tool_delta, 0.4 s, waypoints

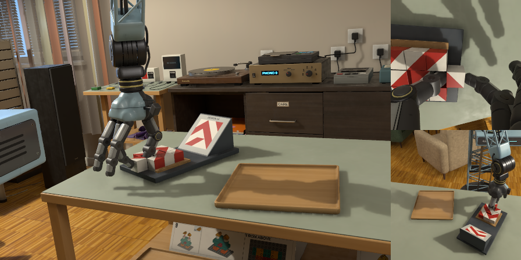R -179 328 1053, -3 100 -2, -75 -3 -66, 28, tips 0 -27 176, 30 100 173, 0 24 178, -30 100 174. Camera 380, -2 25 97, 100 9 0

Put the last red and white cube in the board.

R499498501500500500486t500504499i500500500m500494499r500500500
